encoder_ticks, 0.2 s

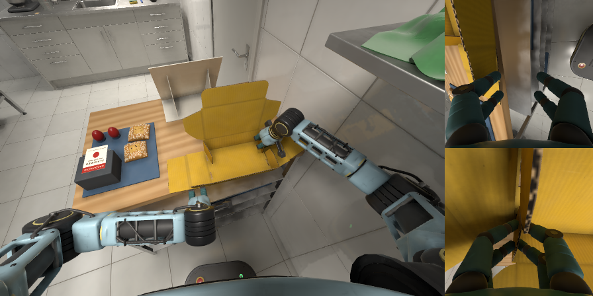R joints 39 43 -48 94 45 -70 -68, 571 -225 954, 41 10 -91, -25 97 -1, 0, tips 18 -6 130, 19 7 131, -19 1 129, -19 -12 125. L joints 40 27 -90 125 9 -102 98, 341 44 931, 51 7 -86, -85 -12 -52, 55, tips 18 35 131, 19 -36 131, -19 -35 131, -19 35 131. Torso joints 818. Base. Head -6 52. Camera 126 -8 1511, 61 -7 -79, -11 -99 0
2489,2535,1504,3113,2564,1246,1279,0,18,-6,130,19,7,131,-19,1,129,-19,-12,125,2502,2352,1025,3466,2151,889,3167,55,18,35,131,19,-36,131,-19,-35,131,-19,35,131,818,0,0,2048,1979,2639

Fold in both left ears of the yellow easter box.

2486,2533,1500,3107,2560,1254,1275,0,18,16,118,19,-29,104,-19,-14,121,-19,10,109,2516,2402,1050,3486,2182,913,3142,55,18,35,131,19,-35,131,-19,-34,131,-19,35,131,818,0,0,2048,1978,2639
